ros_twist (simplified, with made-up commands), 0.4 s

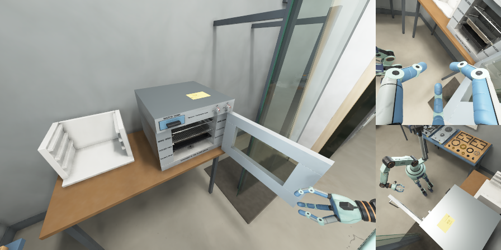R 177 -338 210, 60 62 -51, 72 -69 0, 54, tips 0 -35 147, 30 17 147, -30 17 147. Base. Head -17 33. Camera 60 184 769, 80 -25 -55, -30 -95 0

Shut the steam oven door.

twist: {linear: {x: 0.000, y: 0.000, z: 0.000}, angular: {x: 0.00, y: 0.00, z: 0.00}}
gripper: {position: 0.053}
thumb: {thumb_x: 0.000, thumb_y: 0.000, thumb_z: 0.000}
index: {index_x: 0.000, index_y: 0.000, index_z: 0.000}
middle: {middle_x: 0.000, middle_y: 0.000, middle_z: 0.000}
cmd_vel: {linear: {x: -0.079, y: -0.155}, angular: {z: -0.001}}
head: {pan: 0.00, tilt: 0.00}
